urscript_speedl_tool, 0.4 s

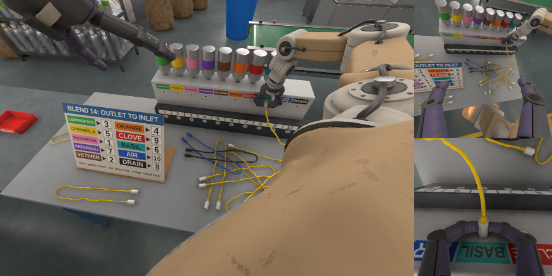R 270 533 598, 5 98 21, -98 1 19, 9, tips 0 -12 129, 0 13 129. L -134 151 290, 33 81 48, 94 -25 -23, 126, tips 0 75 146, 0 -74 147. Base. Head -45 52. Camera 706, 0 79 61, 100 0 0

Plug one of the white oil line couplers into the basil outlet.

speedl(in_tool([0.014, -0.002, 0.000, 0.00, 0.00, 0.00]), a=5) # right
rq_move(255) # right
set_thumb([0.000, 0.000, 0.000]) # right
set_index([0.000, 0.000, 0.000]) # right
speedl(in_tool([0.003, 0.000, 0.005, 0.00, 0.00, 0.00]), a=5) # left
rq_move(0) # left
set_thumb([0.000, 0.000, 0.000]) # left
set_index([0.000, 0.000, 0.000]) # left
set_base([0.000, 0.000, 0.000])
set_head([0.00, 0.00])
